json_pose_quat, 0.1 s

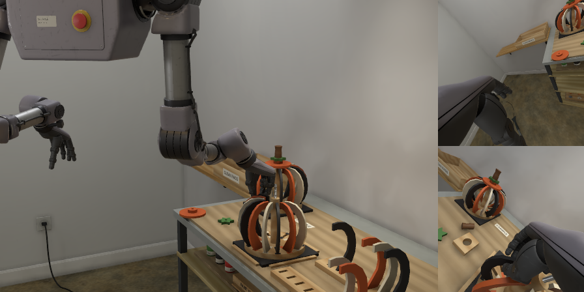R 463 -327 173, 7 -2 -100, 81 -59 6, 15, tips 15 32 124, 22 62 125, 5 62 125, -11 40 63, -27 37 57. L 372 324 259, 0 0 -100, -100 0 0, 96, tips 15 12 123, 26 -105 124, 5 -106 125, -16 -106 122, -40 -102 103. Base. Camera -1172 -693 697, 93 28 -21, 29 -96 0
{"right": {"position": [0.463, -0.327, 0.173], "rotation": [0.023, 0.891, 0.453, 0.025], "gripper": 0.015, "thumb": [0.015, 0.032, 0.124], "index": [0.022, 0.062, 0.125], "middle": [0.005, 0.062, 0.125], "ring": [-0.011, 0.040, 0.063], "little": [-0.027, 0.037, 0.057]}, "left": {"position": [0.372, 0.324, 0.259], "rotation": [0.000, 0.707, -0.707, 0.000], "gripper": 0.096, "thumb": [0.015, 0.012, 0.123], "index": [0.026, -0.105, 0.124], "middle": [0.005, -0.106, 0.125], "ring": [-0.016, -0.106, 0.122], "little": [-0.040, -0.102, 0.103]}, "base": [0.000, 0.000, 0.000]}

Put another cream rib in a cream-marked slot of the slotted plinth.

{"right": {"position": [0.463, -0.327, 0.182], "rotation": [0.023, 0.893, 0.449, 0.025], "gripper": 0.014, "thumb": [0.015, 0.033, 0.124], "index": [0.022, 0.061, 0.125], "ring": [-0.011, 0.040, 0.066], "little": [-0.027, 0.038, 0.059]}}
